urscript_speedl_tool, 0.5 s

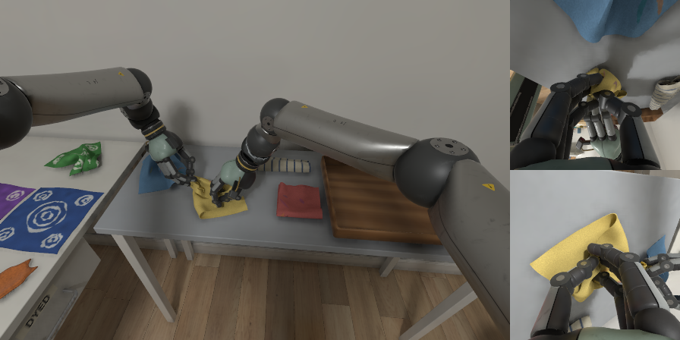R -96 523 483, -50 87 4, -86 -50 8, 0, tips 0 -3 145, 23 -1 144, 0 13 149, -23 -5 144. L -192 488 527, 45 87 -21, 54 -8 83, 0, tips 0 5 145, 23 1 144, 0 -11 150, -23 2 144. Base. Camera 551, 0 66 75, 100 0 0

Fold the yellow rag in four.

speedl(in_tool([0.002, 0.005, -0.043, 0.00, 0.00, 0.00]), a=5) # right
rq_move(255) # right
set_thumb([0.000, 0.000, 0.000]) # right
set_index([0.000, 0.000, 0.000]) # right
set_middle([0.000, 0.000, 0.000]) # right
set_ring([0.000, 0.000, 0.000]) # right
speedl(in_tool([0.000, 0.000, 0.000, 0.00, 0.00, 0.00]), a=5) # left
rq_move(255) # left
set_thumb([0.000, 0.000, 0.000]) # left
set_index([0.000, 0.000, 0.000]) # left
set_middle([0.000, 0.000, 0.000]) # left
set_ring([0.000, 0.000, 0.000]) # left
set_base([0.000, 0.000, 0.000])
